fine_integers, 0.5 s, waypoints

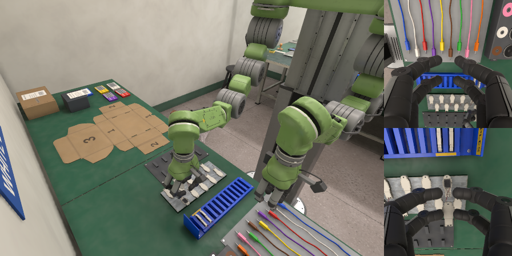R 621 -57 73, 0 -1 -100, 100 0 0, 12, tips 19 -14 130, 18 14 131, -18 15 131, -18 -15 131. L 505 172 162, 0 0 -100, 100 0 0, 18, tips 18 17 147, 18 -17 146, -18 -17 146, -18 17 146. Base. Camera 897 277 636, -55 -60 -59, -75 66 2
62066,-5673,7345,22195,22191,-78,1241,1874,-1428,13043,1842,1413,13053,-1842,1512,13086,-1842,-1460,13079,50500,17227,16249,22230,22159,-48,1798,1842,1704,14668,1842,-1694,14643,-1842,-1693,14643,-1842,1699,14643,0,0,0

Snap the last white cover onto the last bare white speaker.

61854,-3516,3235,21818,22618,88,1243,1872,-1421,13043,1842,1445,13007,-1842,1213,12971,-1842,-1178,12963,50507,17248,16243,22224,22152,-30,1831,1842,1702,14693,1842,-1726,14654,-1842,-1726,14654,-1842,1731,14653,6,-2,-2
